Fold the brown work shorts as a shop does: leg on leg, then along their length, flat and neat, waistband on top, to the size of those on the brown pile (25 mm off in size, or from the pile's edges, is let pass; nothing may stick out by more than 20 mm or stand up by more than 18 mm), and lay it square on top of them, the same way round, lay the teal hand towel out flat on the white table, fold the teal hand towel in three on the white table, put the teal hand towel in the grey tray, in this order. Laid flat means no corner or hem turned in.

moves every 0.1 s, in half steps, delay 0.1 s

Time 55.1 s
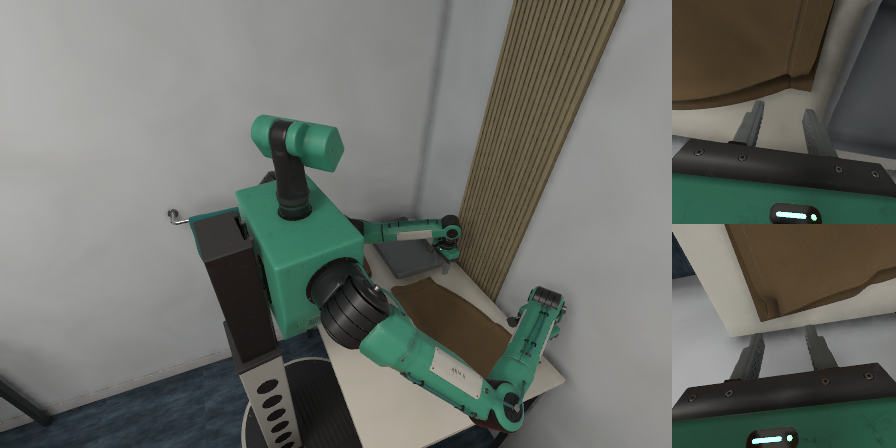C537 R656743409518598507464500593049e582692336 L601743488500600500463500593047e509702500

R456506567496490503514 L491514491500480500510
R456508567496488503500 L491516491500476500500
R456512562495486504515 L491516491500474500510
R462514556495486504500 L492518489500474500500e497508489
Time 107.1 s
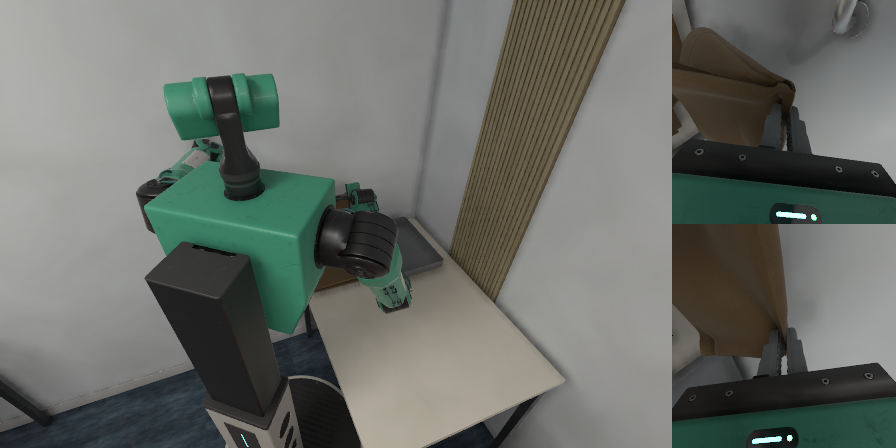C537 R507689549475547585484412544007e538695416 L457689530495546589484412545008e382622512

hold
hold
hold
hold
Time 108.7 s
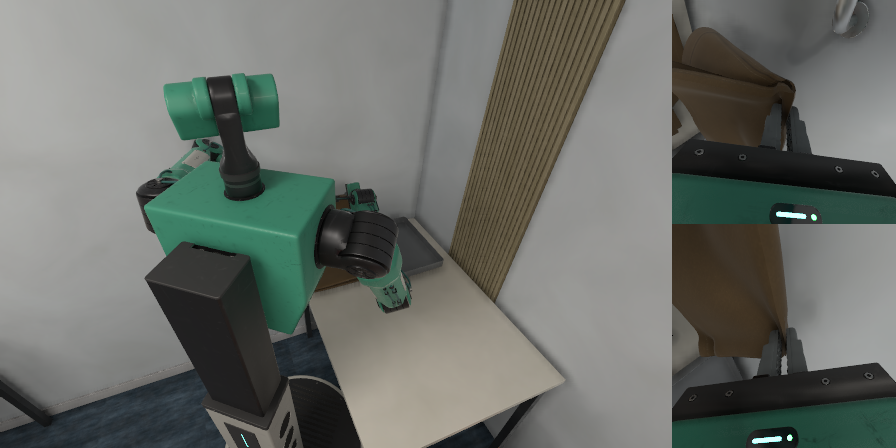C537 R507689549475547585484412544007e538695416 L457689530495546589484412545008e382622512

hold
hold
hold
hold
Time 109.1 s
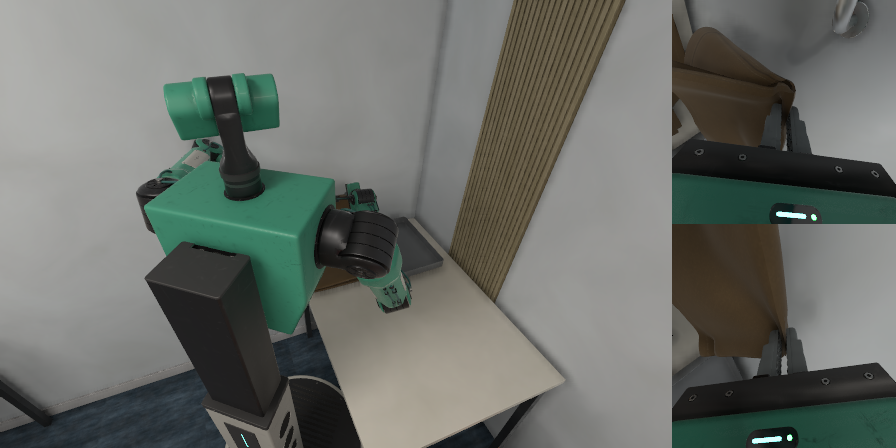C537 R507689549475547585484412544007e538695416 L457689530495546589484412545008e382622512

hold
R492506509 L493506508
R487514520 L487514520
R482518524 L481518526
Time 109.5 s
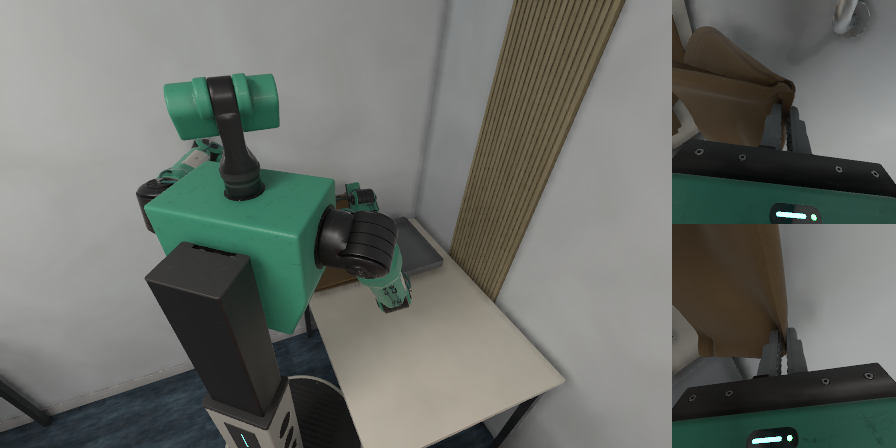C537 R506689550475547585484412544007e538695417 L456689531495546589484412545008e382622512

R481520526 L481518526
R484522525e490490522 L482520524
R486524522 L486524522
R489526515 L488526516
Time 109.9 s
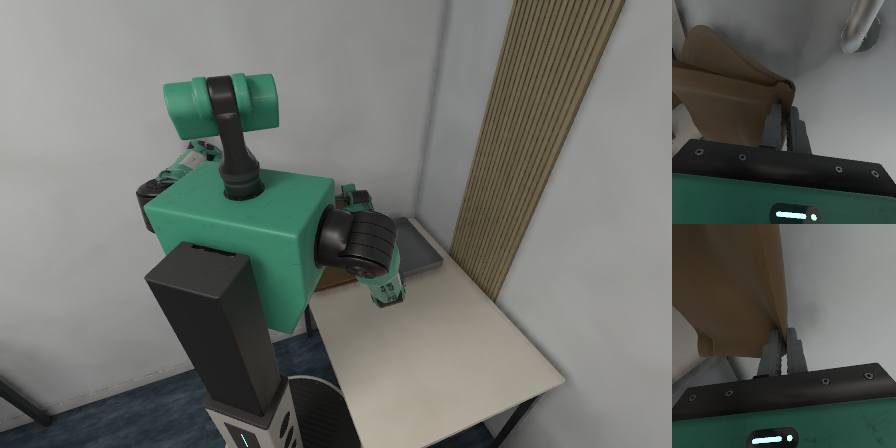C537 R502695556475547585483412544007e534694421 L452694537495546589484412545008e378623511

R493528512 L490526513e498506499
R497528510 L493526508
R496530507 L496526507
R497532505 L497528505
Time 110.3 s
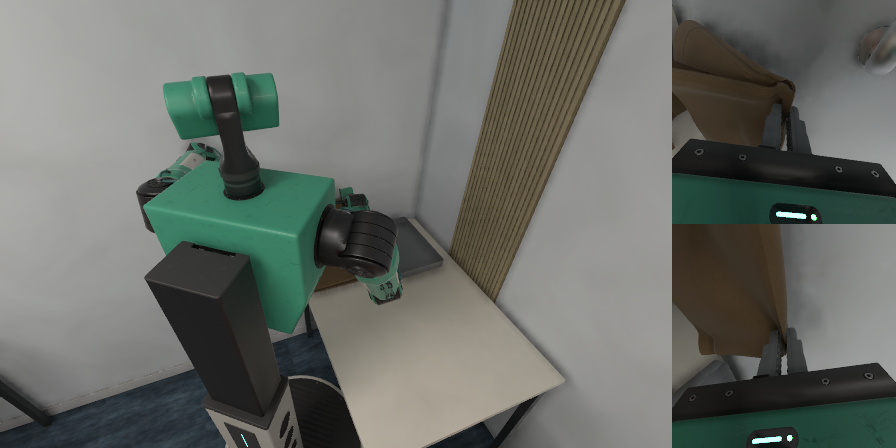C537 R500701560475547585484412544007e532693423 L450701541495546589484412545008e377625511

R498530503 L498526503
R500524500 L500524500
R502520497 L501522498
R502518497 L502518497
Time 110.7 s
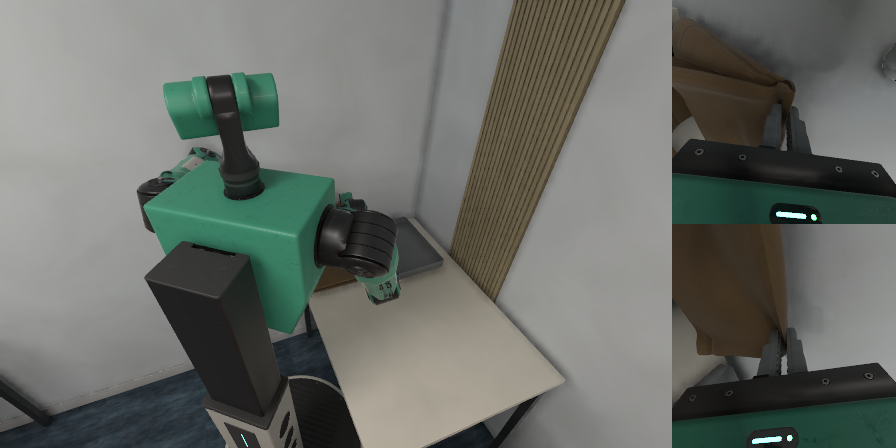C537 R500708561475547585484412544007e531693423 L450707543495546589484412545008e378629510

R502518497 L500516496e509506500
R501514494 L501514494
R502512492 L502510492
R502508492 L502508492
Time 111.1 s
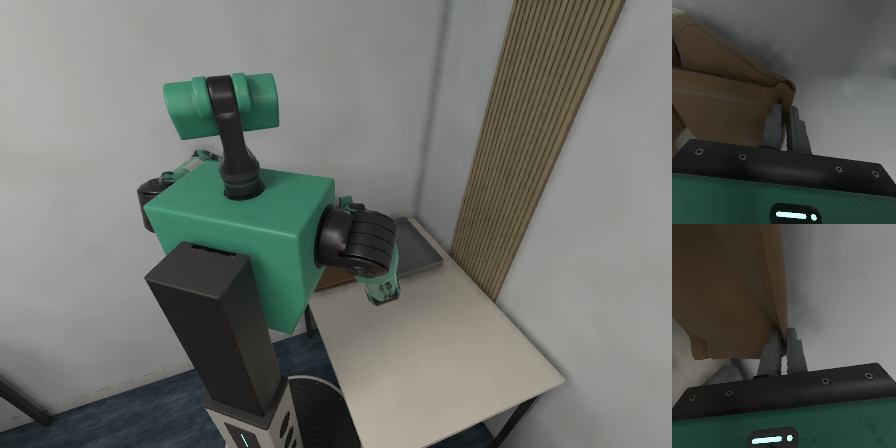C537 R500713561475547585484412544007e531694422 L450711542495546589484412545008e379631510

R501506494 L501508494
R502504497
R502500497
hold
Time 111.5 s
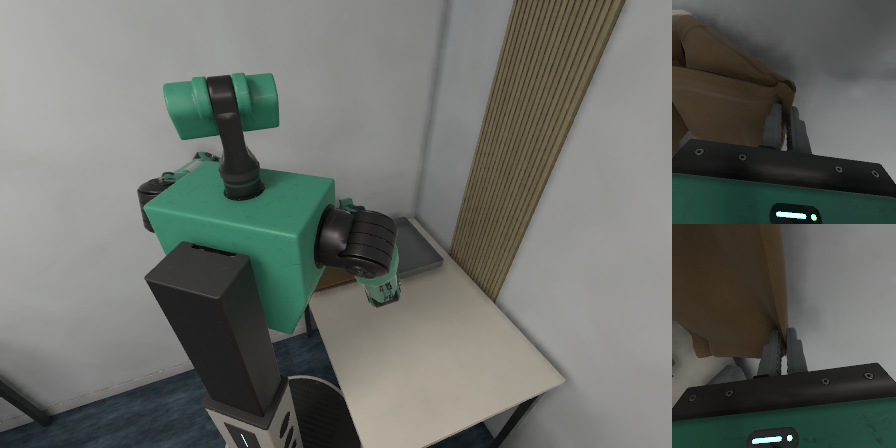C537 R500715560475547585484412544007e531694421 L450713541495546589484412545008e380633509

hold
hold
hold
hold
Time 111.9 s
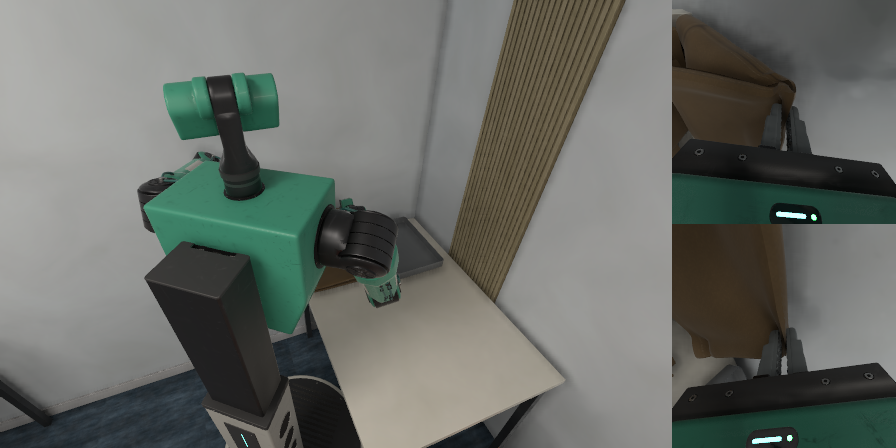C537 R500715560475547585484412544007e531694421 L450713541495546589484412545008e380633509

hold
hold
hold
hold
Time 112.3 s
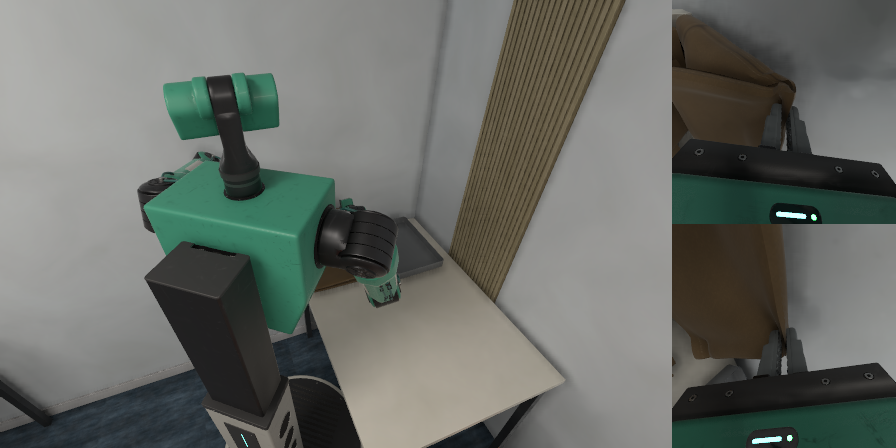C537 R500715560475547585484412544007e531694421 L450713541495546589484412545008e380633509

hold
R502504488 L505504487
R508510477 L508510477
R513512468 L511512467
R513506464 L513508461
